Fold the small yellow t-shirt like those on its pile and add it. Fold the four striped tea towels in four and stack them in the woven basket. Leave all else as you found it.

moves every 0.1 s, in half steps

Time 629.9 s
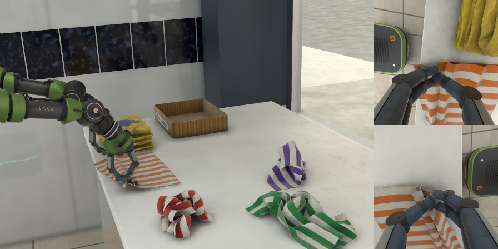C518 R444651584504600502404505472000t500491645i512503646m488504645e356565534 L418651648504600502593496536000t500504645i512497646m488496647e318566632

Lt500499500i500501500m500501500
Lt500501500i500500501
R500500500 Lt500501500i500499500m500500499
Lm500500499
hold
Lt500499500i500501500m500501500
Lm500502500
L498498499
Lt500500499i500500499m500501500
Lt500501500i500499500
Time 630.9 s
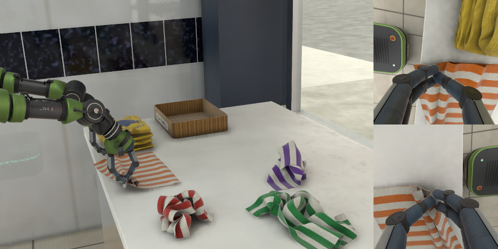C518 R444651584504600502404505472000t500491645i512503646m488504645e356565535 L418651648504600502593496536000t500504644i512497646m488496646e318566632

hold
Lt500499500i500501500
Li500500499m500501499
hold
Li500500499
L498498499499500498500
L495500497502500493500t500505500i500495501m500496500
L490500494505500488500t500516501i500485502m500485501
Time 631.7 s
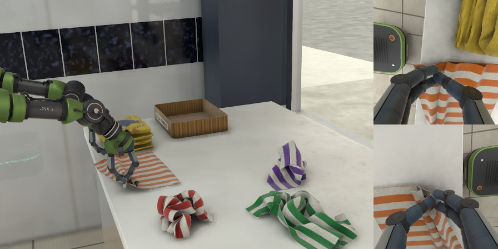C518 R444651584504600502404505472000t500491645i512503646m488504645e356565535 L417651648506600502593494536000t500506644i512494646m488495646e317566631

L485500492506502484500t500524501i500482501m500479501
L485498490507502481500t500521501i500480501m500480501
L482500488507504481500i500487500m500487500
L482500488507502481500t500505500
